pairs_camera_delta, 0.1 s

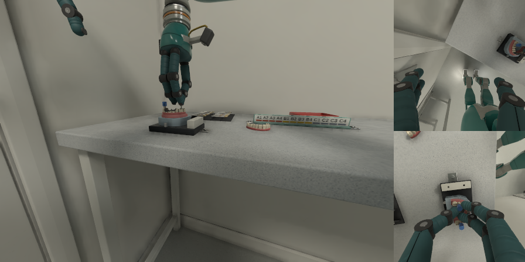R -42 -78 311, 1 99 16, -39 15 -91, 0, tips 0 -9 145, 12 11 147, -12 4 145. L -267 -170 204, 0 97 24, 99 -2 10, 126, tips 0 75 145, 12 -74 147, -12 -74 147. Base. Camera 77, 0 -97 -24

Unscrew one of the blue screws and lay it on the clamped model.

R: position x=+0 y=-16 z=-4 rotation rx=+0.1 ry=+0.1 rz=+0.1 thumb thumb_x=+0 thumb_y=+4 thumb_z=-2 index index_x=+0 index_y=-5 index_z=-2 middle middle_x=+0 middle_y=+0 middle_z=+0 | L: position x=+0 y=+0 z=+0 | base forward=+0 left=+0 turn_left=+0.0
